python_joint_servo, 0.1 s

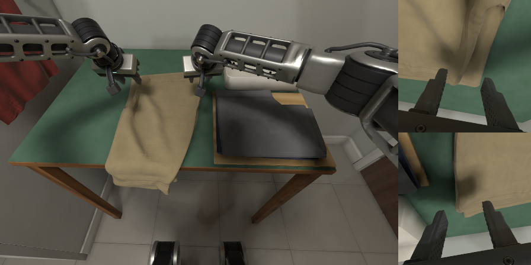R joints 78 10 -87 70 -131 66 59, 621 -2 859, 57 8 -82, -14 99 0, 45. L joints 98 40 -116 85 -106 49 53, 607 226 861, 50 -2 -87, 4 100 0, 44. Torso joints 356. Base. Head 0 53. Camera 114 0 1221, 61 0 -79, 0 -100 0
right.servo_j([1.363, 0.182, -1.515, 1.218, -2.278, 1.155, 1.023])
right.gripper.move(0.045)
left.servo_j([1.715, 0.698, -2.019, 1.487, -1.858, 0.862, 0.922])
left.gripper.move(0.044)
torso.move(0.356)
base.move(0.000, 0.000, 0.000)
head.move(0.000, 0.918)

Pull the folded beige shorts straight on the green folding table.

right.servo_j([1.363, 0.182, -1.515, 1.218, -2.277, 1.155, 1.022])
left.servo_j([1.716, 0.697, -2.018, 1.486, -1.857, 0.863, 0.921])
base.move(0.049, 0.000, 0.000)
head.move(0.002, 0.916)
